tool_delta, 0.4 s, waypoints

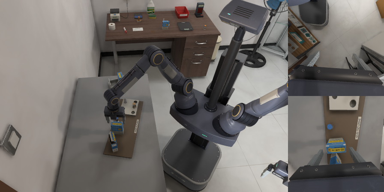R -172 977 693, 0 100 0, 100 0 -6, 86. L 565 842 279, 0 100 0, 81 0 -59, 110. Base. Camera 1930, 0 73 68, 100 0 0

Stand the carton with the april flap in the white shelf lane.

R500501545500500500499 L500500500 B500500500
